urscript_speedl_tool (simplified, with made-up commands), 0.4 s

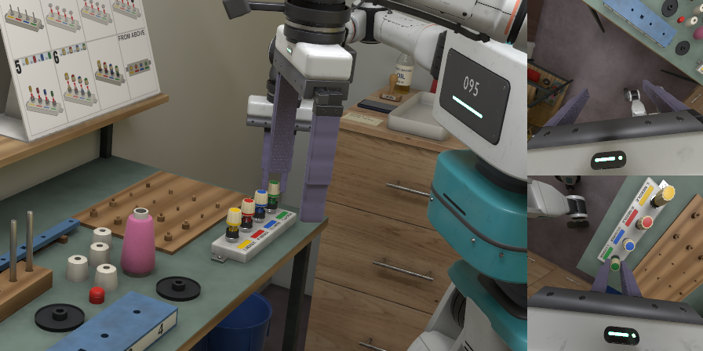R 86 614 1569, 0 100 0, -100 0 0, 24. L 73 354 908, 0 100 0, -23 0 97, 128. Camera 696, 4 36 93, 99 -11 0

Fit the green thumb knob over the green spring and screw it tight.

right: speedl(in_tool([0.000, 0.000, 0.001, 0.00, 0.00, 0.56]), a=5)
right: rq_move(186)
left: speedl(in_tool([0.000, 0.000, 0.000, 0.00, 0.00, 0.00]), a=5)
left: rq_move(0)
